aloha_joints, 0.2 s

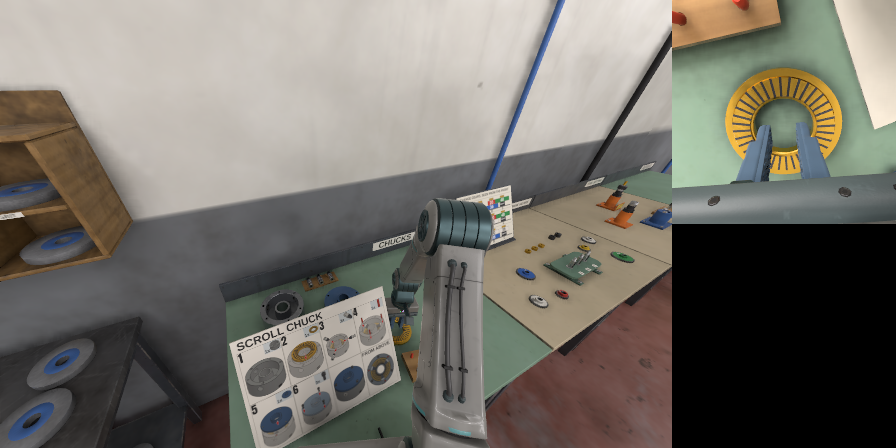R joints 17 39 4 117 -6 24 -9, 489 -109 37, 0 0 -100, 0 100 0, 22. Torso joints 600. Base. Camera 13 143 773, 85 -6 -53, -7 -100 0
[0.303, 0.673, 0.067, 2.048, -0.103, 0.427, -0.154, 0.20, 0.600, 0.000, 0.000, 0.000]

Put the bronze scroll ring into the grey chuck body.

[0.297, 0.712, 0.061, 2.041, -0.107, 0.396, -0.151, 0.20, 0.600, 0.000, 0.000, 0.000]
